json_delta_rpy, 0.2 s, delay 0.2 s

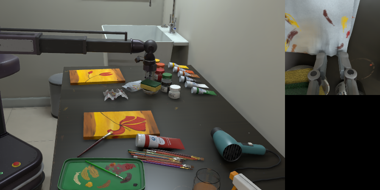R 753 561 36, 0 -1 -100, 14 99 -1, 16. Camera 1590 -787 666, -49 77 -41, 83 56 5

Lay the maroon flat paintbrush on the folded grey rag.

{"arm": {"position": {"x": 0.0, "y": 0.1, "z": 19.1}}}
